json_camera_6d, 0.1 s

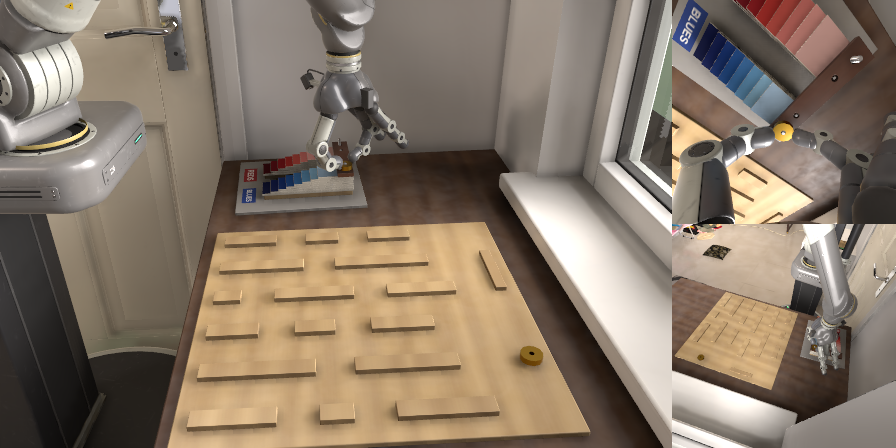R 17 -112 1147, 2 87 49, 73 -35 59, 20, tips 0 -24 158, 30 125 157, 0 20 160, -30 125 157. Camera 548, -2 -87 -50
{"arm": {"position": [0.017, -0.112, 1.147], "rotation": [-0.684, -0.346, 0.642, 0.729, -0.354, 0.587], "gripper": 0.020, "thumb": [0.000, -0.024, 0.158], "index": [0.030, 0.125, 0.157], "middle": [0.000, 0.020, 0.160], "ring": [-0.030, 0.125, 0.157]}}

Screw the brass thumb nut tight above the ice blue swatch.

{"arm": {"position": [0.017, -0.113, 1.147], "rotation": [-0.679, -0.348, 0.646, 0.733, -0.351, 0.582], "gripper": 0.005, "thumb": [0.000, -0.021, 0.158], "index": [0.030, 0.124, 0.157], "middle": [0.000, 0.015, 0.159], "ring": [-0.030, 0.124, 0.158]}}
